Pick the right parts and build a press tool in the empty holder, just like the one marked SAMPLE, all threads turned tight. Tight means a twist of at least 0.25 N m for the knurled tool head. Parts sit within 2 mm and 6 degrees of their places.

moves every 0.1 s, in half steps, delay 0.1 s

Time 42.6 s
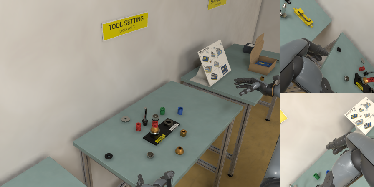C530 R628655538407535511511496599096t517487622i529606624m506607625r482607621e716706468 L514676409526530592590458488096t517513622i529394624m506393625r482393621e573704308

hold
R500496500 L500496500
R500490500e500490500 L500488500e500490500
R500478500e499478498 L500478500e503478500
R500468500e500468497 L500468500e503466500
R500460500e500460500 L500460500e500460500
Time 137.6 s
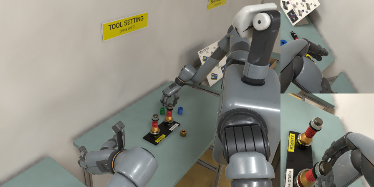C530 R544700565500600500405500468033t517520624i526570625m506569625r486542556e616587546 L472624392497530595589458516096t517513622i529394623m506393625r482393621e560651314

R500500500500412500500t500498500i500503500m500502500
R504502502499396497500t500495500i501507500m500507500r500499503e469568520
R504502502499394497500i501506500r500498506
R500500500499394497500t500497500r500497507
R500500500499394497500t500501500i500501500r500499506
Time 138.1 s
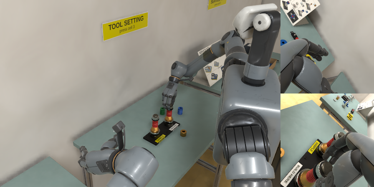C530 R544700565499600500461500408045t517515624i526577625m506576625r487541560e608604550 L472624392497530595589458516096t517513622i529394623m506393625r482393621e559651314

R500498500499392497500r500500504
R500498500501392498500r500501503
R499498502501394498500r500500502
R499498502499394497500
R500498500499392497500
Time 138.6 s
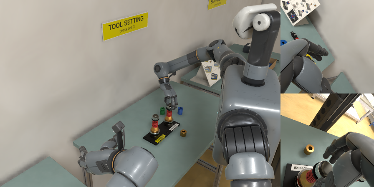C530 R545700565499600500557500418044t517516624i526578625m506577625r487540566e594611551 L472624392497530595589458516096t517513622i529394623m506393625r482393621e559651314

R498500499500392500500
R498498499500394500500
R499498502501394498500
R499498502501392498500
R498500499500392500500
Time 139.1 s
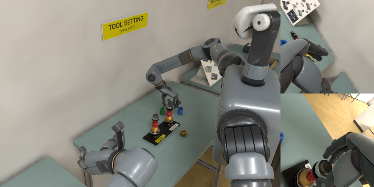C530 R544700565500600500600500504044t517516624i526578625m506577625r487540566e592607551 L472624392497530595589458516096t517513622i529394623m506393625r482393621e559651314

R500500500500392500500
R500498500500394500500
R500498500500394500500
R500500500500394500500
R500500500500396500500
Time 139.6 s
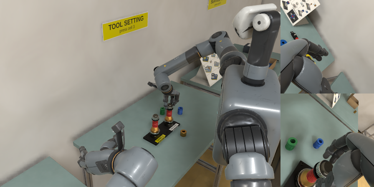C530 R544700565500600500549500587044t517516624i526578625m506577625r487540566e602597550 L472624392497530595589458516096t517513622i529394623m506393625r482393621e559651314

R500500500500396500500
R500500500500394500500
R501500498500394500500
R503500499497394501500
R503500499497402501500
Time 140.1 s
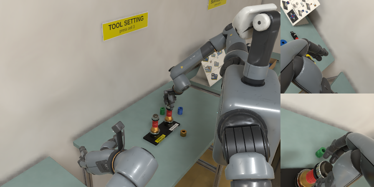C530 R544700565501600500453500588044t517516624i526578625m506577625r487540566e615585545 L472624392497530595589458516096t517513622i529394623m506393625r482393621e559651314

R501498503499440502500
R501498503499480502500
R501498503499498502500
R500500500
hold
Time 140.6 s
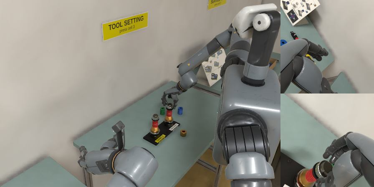C530 R544700565500600500424500565044t517516624i526578625m506577625r487540566e617582544 L472624392497530595589458516096t517513622i529394623m506393625r482393621e559651314

Rt500503500i500496500m500497500
Rt500509500i499490500m500491500
Rt500506500i499493500m500494500
R500500500500502500500t500509499i500495499m500496499r500500499
Rt501517496i500493498m500494498r500500497
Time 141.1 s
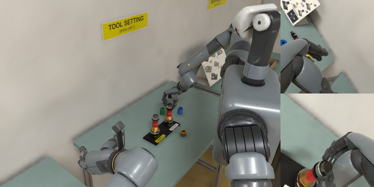C530 R544700565500600500424500565033t517521624i526571625m506570625r487540566e617583544 L472624392497530595589458516096t517513622i529394623m506393625r482393621e559651314

R498500499500502500500t503527491i499488496m500489495
R498500499500504500500t503527491i499487496r500500497
R500498500500506500500t503528491i499485496m500486495r500500497
R500498500500516500500r500500497
R499498502500550500500r500500497
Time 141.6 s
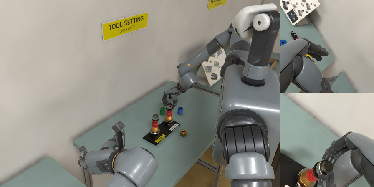C530 R544700565500600500427500569029t516524623i526570624m506570624r487540562e617583544 L472624392497530595589458516096t517513622i529394623m506393625r482393621e559651314

R497498501500586500500t504528491r500500497
R498498499502604501500
R500498500502608501500
R500498500500608500500r500501498e441544521
R500498500501608498500
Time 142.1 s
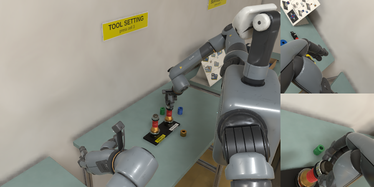C530 R544700565499600499503501600029t516524623i526570624m506570624r487540559e607593549 L472624392497530595589458516096t517513622i529394623m506393625r482393621e559651314

R500498500501606498500t505527492m500487496r500501499
R501498498500606500500r500502499
R501498498500608500500
R503500499498608499500
R502500496498608499500
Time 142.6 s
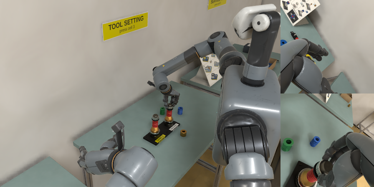C530 R544700565499600500586501551029t517524623i526570625m506569624r486543556e593604551 L472624392497530595589458516096t517513622i529394623m506393625r482393621e559651314

R502500496500606500500t504526492i499487497m500489496
R502500496500604500500
R504500497500604500500t503525492
R501500498500606500500
R501500498500606500500
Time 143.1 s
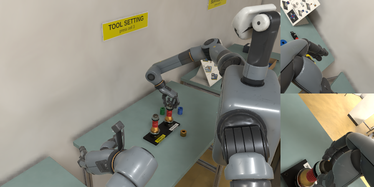C530 R544700565500600500589500455029t517524623i526570625m506569624r486543556e591611551 L472624392497530595589458516096t517513622i529394623m506393625r482393621e559651314

R502500496499604502500
R504500497501606503500e542488502
R503500499502606501500
R501500498500606500500
R501500498499604502500
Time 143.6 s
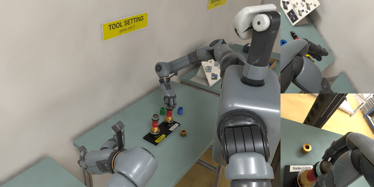C530 R544700565500600500509500400029t517524623i526570625m506569624r486543556e602608551 L472624392497530595589458516096t517513622i529394623m506393625r482393621e559651314

R501500498501606503500
R501500498501606503500
R499500497501604503500
R497498496501602503500
R496498498502596501500
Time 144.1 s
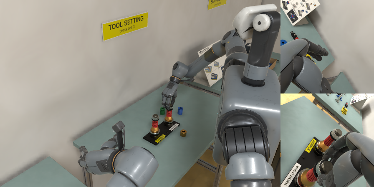C530 R544700565500600500422499438029t517524623i526570625m506569624r486543556e615592547 L472624392497530595589458516096t517513622i529394623m506393625r482393621e559651314

R501500498501564498500
R504500497501524498500
R502500496502504501500
hold
hold
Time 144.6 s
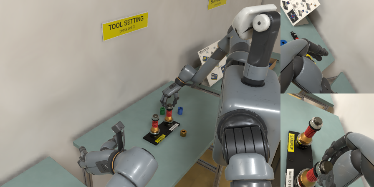C530 R544701565500600500404500472029t517524623i526570625m506569624r486543556e617587545 L472624392497530595589458516096t517513622i529394623m506393625r482393621e559651314

hold
hold
R498500499500498500500t502515497i499492498m500493498
R498500499500496500500t500503500i500499500m500499500
R500500500500494500500t500499500i500501500m500501500
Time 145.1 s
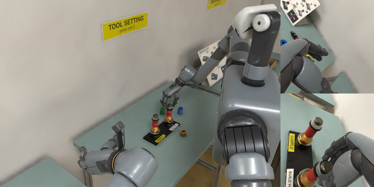C530 R544700565500600500404500471030t517523624i526570625m506569624r486543556e617587545 L472624392497530595589458516096t517513622i529394623m506393625r482393621e559651314

R500500500500484500500t500499500i500502500m500502500
R496500498500448500500t500499500i500502500m500502500
R498500499500412500500t500499500i500503500m500503500
R504502502498396499500t500494499i501506500m500506500r500499503
R504502502499394497500m500505500r500499505e456568520
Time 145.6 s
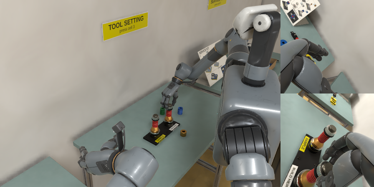C530 R544700564499600500436499423039t517519624i526574625m506574625r486543557e613598549 L472624392497530595589458516096t517513622i529394623m506393625r482393621e559651314

R502500501499394497500i500503500r500499505
R498498499499392497500t500499500r500499506
R500498500501392498500t500501501r500499505
R500498500501394498500r500499504
R500498500499394497500
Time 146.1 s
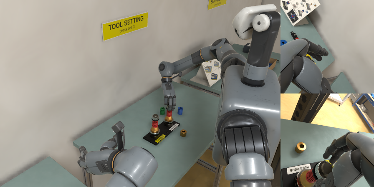C530 R545701565499600500530500405045t517515624i526577625m506577625r487541565e599611551 L472624392497530595589458516096t517513622i529394623m506393625r482393621e559651314

R499500502499392497500t500501500
R497498501501392498500r500500501
R498498499500392500500
R500498500500394500500
R499498502501392498500
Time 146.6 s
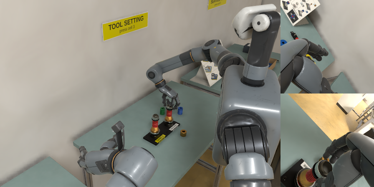C530 R545701565499600499597501474044t517516624i526577625m506577625r487540567e591610551 L472624392497530595589458516096t517513622i529394623m506393625r482393621e559651314

R497498501501392498500
R498500499500392500500
R500500500500392500500
R500498500500394500500
R498498499500394500500
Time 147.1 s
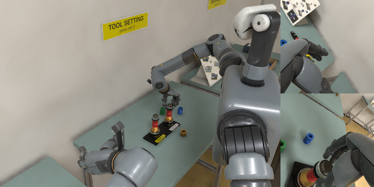C530 R544701565500600499573501568044t517516624i526577625m506577625r487540567e597602551 L472624392497530595589458516096t517513622i529394623m506393625r482393621e559651314

R500500500500394500500
R500500500500396500500
R500500500500396500500
R501500498500394500500
R501500498500394500500
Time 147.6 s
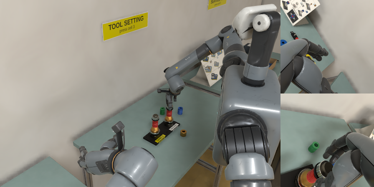C530 R544701565501600500481500598044t517516624i526577625m506577625r487540567e611590548 L472624392497530595589458516096t517513622i529394623m506393625r482393621e559651314

R503500499499396502500
R502500501497402501500
R502498501499438502500
hold
hold
